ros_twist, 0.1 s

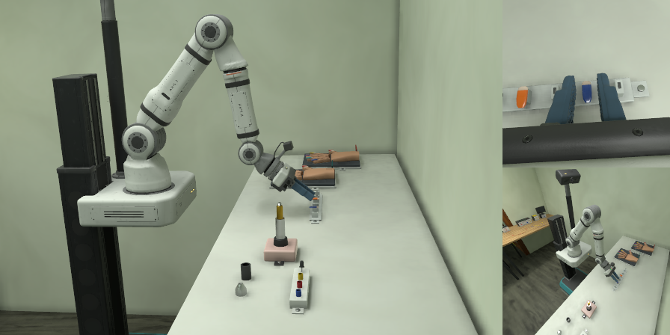R 575 -13 64, 79 0 -61, 0 -100 0, 22. Base. Camera 661 -1678 581, -15 96 -25, 99 14 -4

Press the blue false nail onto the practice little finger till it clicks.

twist: {linear: {x: 0.022, y: -0.005, z: -0.043}, angular: {x: 0.00, y: 0.00, z: 0.00}}
gripper: {position: 0.022}
cmd_vel: {linear: {x: 0.000, y: 0.000}, angular: {z: 0.00}}
